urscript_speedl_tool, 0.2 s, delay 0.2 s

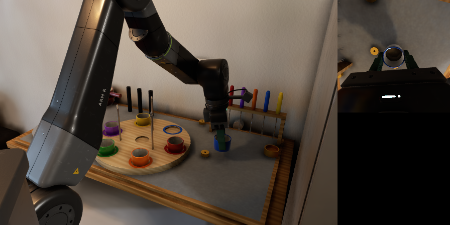R 165 438 726, 17 98 -3, -18 0 -98, 52. Base. Camera 511, 0 42 91, 100 1 0

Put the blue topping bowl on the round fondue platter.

speedl(in_tool([-0.197, -0.115, -0.045, -0.06, -0.04, 0.31]), a=5)
rq_move(142)
set_base([0.000, 0.000, 0.00])
